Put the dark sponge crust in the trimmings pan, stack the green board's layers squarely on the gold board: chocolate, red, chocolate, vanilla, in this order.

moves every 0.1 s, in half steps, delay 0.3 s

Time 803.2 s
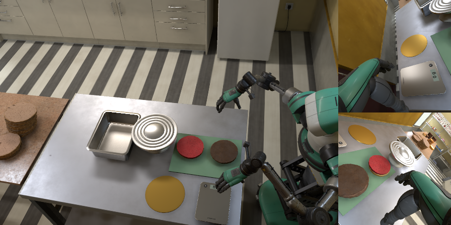C549 R553832540500600500401500487096t515488623i521606624m504606625r487607622l472604602e616838597 L539830423500600501599500513096t515512623i521394624m504394625r487393622l472396602e617825374

hold
Rm500498500
Ri498500500m500481499r500489501l500498501
Ri496500500m500456485r500458494l502476507
Ri495500500m502444462r502436467l506446496
Rm502458456r503448447l507438468
Ri498500500m502481468r502475456l504461454
Rl502488462
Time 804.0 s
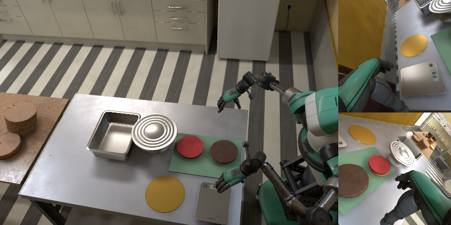C549 R553832540500600500401500487086t515488623i518605624m504574618r487579621l473590608e616838597 L539830423500600501599500513096t515512623i521394624m504394625r487393622l472396602e617825374

Rm500499493
Rm500500495r500501495l501501494
Rl500500498 B499498501
B498494503
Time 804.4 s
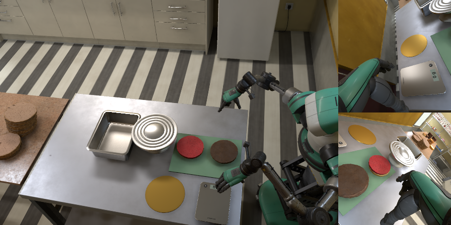C549 R553832540500600500401500487072t515488623i516605624m506543578r490539571l479539562e616838597 L539830423500600501599500513096t515512623i521394624m504394625r487393622l472396602e617825374

B496489507
B494483510
B492477514
B490472517
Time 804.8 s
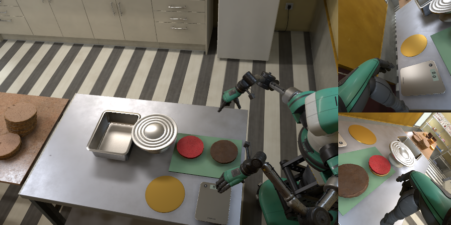C549 R553832540500600500401500486072t515488623i516605624m506544574r490540567l478539560e616838598 L540831423500600501599500513096t515512623i521394624m504394625r487393622l472396602e618825375

R501500504 L501498504 B488467520
B487463522
B486459525
B484455527
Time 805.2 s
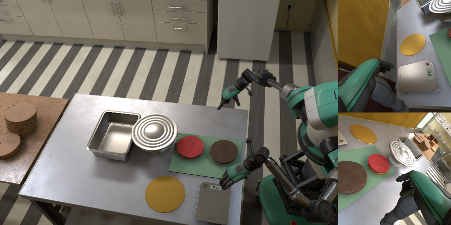C549 R553832546500600500402500482072t515488623i516605624m506544574r490540567l478539560e613838604 L545831428500600501598500518096t515512623i521394624m504394625r487393622l472396602e624825382

B483452528
B483449530
B483448531
B482447532
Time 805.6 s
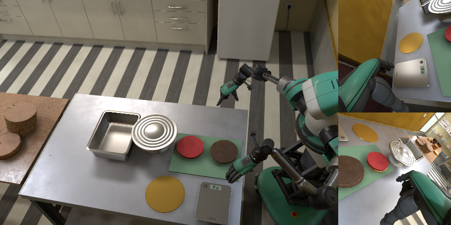C549 R552832555500600500403500475072t515488623i516605624m506544574r490540567l478539560e608838618 L553831437500600501597500525096t515512623i521394624m504394625r487393622l472396602e635825397

B482447532
B482446532
B482447531
B482449530
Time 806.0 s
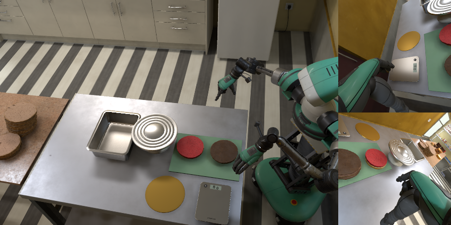C549 R550832567500600500406500466072t515488623i516605624m506544574r490540567l478539560e601838634 L562830449500600501594500534096t515512623i521394624m504394625r487393622l472396602e647825416

B483451529
B484454528
B485457526
B487461523
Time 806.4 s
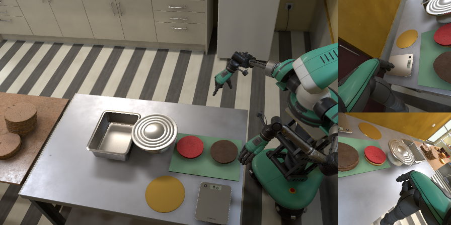C549 R547832578500600500409500458072t515488623i516605624m506544574r490540567l478539560e591838649 L569830462500600501591500542096t515512623i521394624m504394625r487393622l472396602e657825437

B488465520
B490470518
B491476515
B493481512
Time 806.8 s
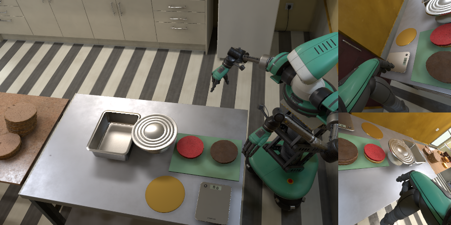C549 R544832588500600500413500450072t515488623i516605624m506544574r490540567l478539560e580838664 L575830474500600501587500549096t515512623i521394624m504394625r487393622l472396602e666825459

B495487508
B497492505
B499496503
B499495506
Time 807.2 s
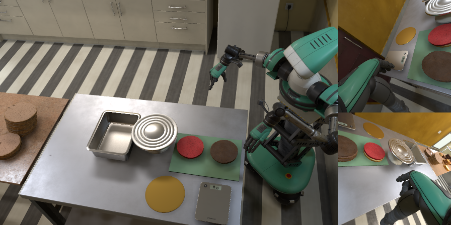C549 R542832592500600500415500447072t515488623i516605624m506544574r490540567l478539560e576838669 L577830479500600501585500553096t515512623i521394624m504394625r487393622l472396602e669825467

B497489515
B495482525
B494475534
B493469541
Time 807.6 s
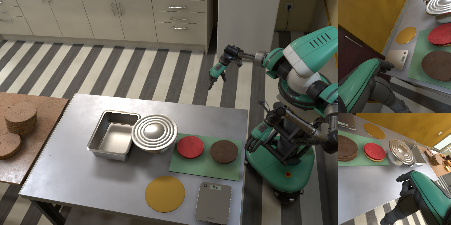C549 R541832591500600500416500446072t515488623i516605624m506544574r490540567l478539560e575838670 L578831479500600501584500554096t515512623i521394624m504394625r487393622l472396602e669825468

B492463549
B491458556
B491454562
B491450567
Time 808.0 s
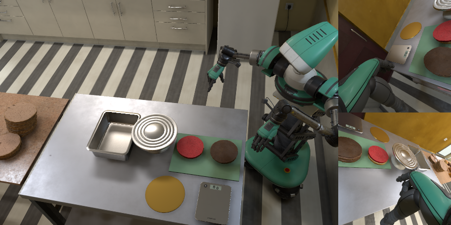C549 R538832587500600500423500436072t515488623i516605624m506544574r490540567l478539560e560838669 L588830481499600501577500564096t515512623i521394624m504394625r487393622l472396602e680825482

B490447571
B489445573
B489445575
B490445575
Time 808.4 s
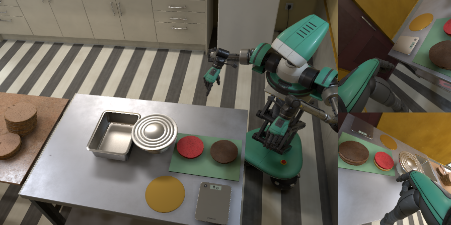C549 R533832581500600500435500424072t515488623i516605624m506544574r490540567l478539560e544838666 L601830484499600501565500576096t515512623i521394624m504394625r487393622l472396602e690825498

B490445574
B490446571
B490449568
B491453564
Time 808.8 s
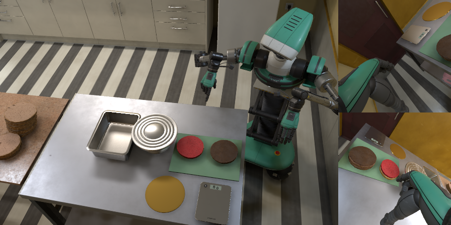C549 R529832572500600500453500412072t515488623i516605624m506544574r490540567l478539560e522838657 L616830492499600500547500588096t515512623i521394624m504394625r487393622l472396602e700825524

B491457559
B492462552
B493467545
B494473537
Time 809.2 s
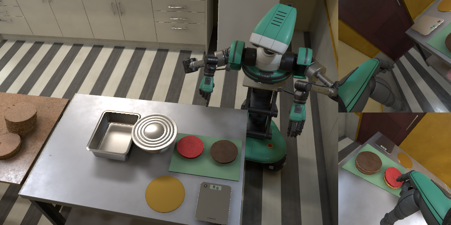C549 R527832563500600500471500404072t515488623i516605624m506544574r490540567l478539560e503838644 L628830502499600500529500596096t515512623i521394624m504394625r487393622l472396602e704825551

B495479528
B497486519
B498493510
B498496506
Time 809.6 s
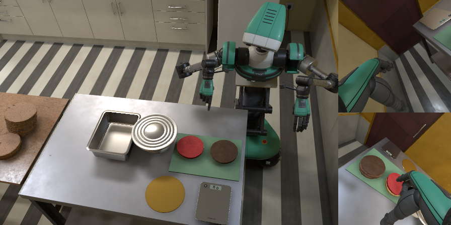C549 R526833557500600500484500401072t515488623i516605624m506544574r490540567l478539560e492838634 L634830509499600500516500599096t515512623i521394624m504394625r487393622l472396602e704825569

B497493512
B494486525
B491478537
B488472548
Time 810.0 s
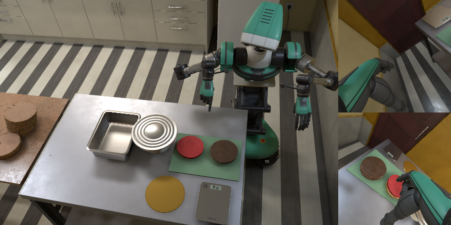C549 R527832555500600500487500401072t515488623i516605624m506544574r490540567l478539560e489838631 L637831511499600500513500599096t515512623i521394624m504394625r487393622l472396602e704825574

B486466558
B485461566
B484458572
B483456577
